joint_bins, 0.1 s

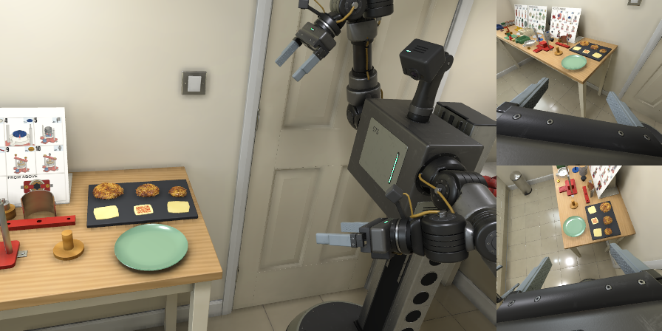R joints 163 1 -105 84 -77 36 169, 464 -9 514, 62 4 -78, 10 -100 3, 110. L joints 4 77 38 132 -63 18 -98, 440 368 278, 64 -64 -42, -76 -60 -26, 110. Torso joints 677. Base. Camera 816 988 778, -24 -85 -47, -97 21 11

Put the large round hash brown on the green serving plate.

127 128 127 127 128 128 127 255 128 129 125 127 130 127 127 255 128 137 128 127
